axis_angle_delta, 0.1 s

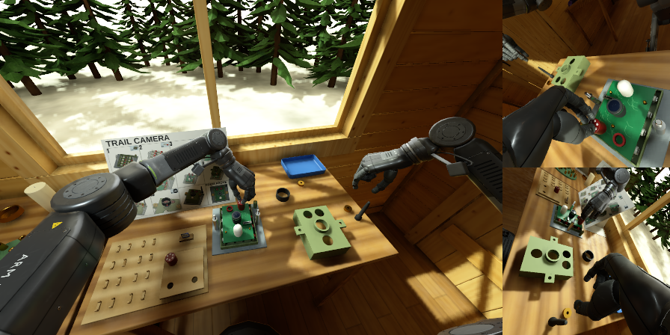R 376 -451 173, 0 1 -100, 49 87 1, 23, tips 15 20 125, 15 73 126, 6 44 74, -10 40 66, -21 39 59. L 487 -79 87, 0 0 -100, 62 78 0, 5, tips 15 -36 125, 24 -56 126, 6 -56 126, -10 -41 66, -21 -39 59. Base. Camera 96 -22 566, 74 -17 -65, -22 -98 1

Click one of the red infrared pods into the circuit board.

right position: 0.0 0.0 0.0; thumb: 0.0 0.0 0.0; index: 0.0 -0.1 0.0; middle: 0.0 0.0 0.0; ring: 0.0 0.0 0.0; little: 0.0 0.0 0.0
left position: 0.0 0.0 -0.1; gripper: 0.0; thumb: 0.0 -0.6 0.0; index: 0.0 0.5 0.0; middle: 0.0 0.6 0.0; ring: 0.0 0.0 0.0; little: 0.0 0.0 0.0
base: 0.0 0.0 0.0
